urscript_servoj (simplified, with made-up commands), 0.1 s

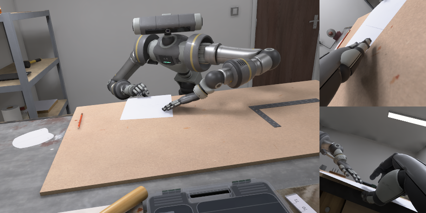R joints 52 46 -51 136 -126 2 -173, 505 43 19, 18 90 -41, 39 31 87, 15, tips 13 20 105, 13 60 105, 5 37 62, -8 34 56, -18 33 50. L joints -47 87 74 122 116 -45 -50, 567 291 -14, 15 -12 -98, -43 88 -18, 25, tips 46 -88 62, 22 -120 81, 4 -129 85, -15 -122 82, -34 -105 70. Torso joints 114. Camera 1432 867 444, -72 -59 -37, -61 79 -7
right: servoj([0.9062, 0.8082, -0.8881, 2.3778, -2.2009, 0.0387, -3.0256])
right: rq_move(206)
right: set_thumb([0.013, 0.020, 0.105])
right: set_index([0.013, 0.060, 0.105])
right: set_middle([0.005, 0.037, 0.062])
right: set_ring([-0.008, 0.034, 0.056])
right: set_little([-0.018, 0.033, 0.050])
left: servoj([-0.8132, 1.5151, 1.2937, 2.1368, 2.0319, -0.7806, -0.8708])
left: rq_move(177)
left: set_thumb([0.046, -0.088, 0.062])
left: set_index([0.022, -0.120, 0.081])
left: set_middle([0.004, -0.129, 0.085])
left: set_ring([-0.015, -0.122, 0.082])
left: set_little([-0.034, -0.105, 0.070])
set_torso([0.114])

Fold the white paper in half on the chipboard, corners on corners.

right: servoj([0.9075, 0.8073, -0.8874, 2.3777, -2.2004, 0.0399, -3.0250])
right: rq_move(223)
right: set_thumb([0.013, 0.024, 0.105])
right: set_index([0.013, 0.056, 0.105])
right: set_middle([0.006, 0.037, 0.063])
right: set_little([-0.018, 0.033, 0.049])
left: servoj([-0.8157, 1.5228, 1.2926, 2.1358, 2.0095, -0.7934, -0.8535])
left: rq_move(224)
left: set_index([0.022, -0.119, 0.082])
left: set_middle([0.006, -0.119, 0.096])
left: set_little([-0.034, -0.105, 0.071])
